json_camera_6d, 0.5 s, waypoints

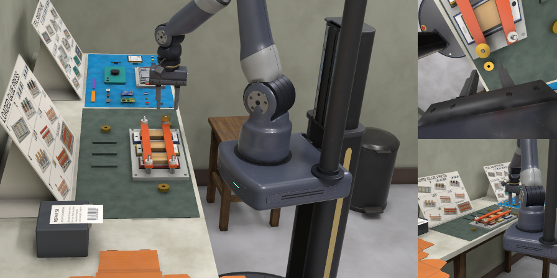R -127 -104 2050, -6 90 43, -100 -4 -5, 42. Base. Camera 900, 7 -90 -44
{"arm": {"position": [-0.127, -0.104, 2.050], "rotation": [0.023, 0.436, -0.900, -0.998, -0.043, -0.047], "gripper": 0.042}, "base": [0.000, 0.000, 0.000]}

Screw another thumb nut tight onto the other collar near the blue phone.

{"arm": {"position": [-0.128, -0.072, 2.085], "rotation": [0.380, 0.421, -0.823, -0.923, 0.119, -0.366], "gripper": 0.042}, "base": [0.000, 0.000, 0.000]}
